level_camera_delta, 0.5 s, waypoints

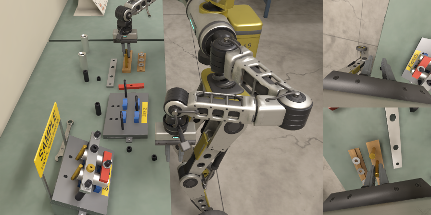R -169 857 1413, 0 100 1, -100 0 -2, 11. L 39 752 658, 0 100 0, -100 0 -2, 26. Base. Camera 924, 0 65 76, 100 0 0

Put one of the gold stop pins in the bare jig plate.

R499434499500500500489 L500500500 B500500500
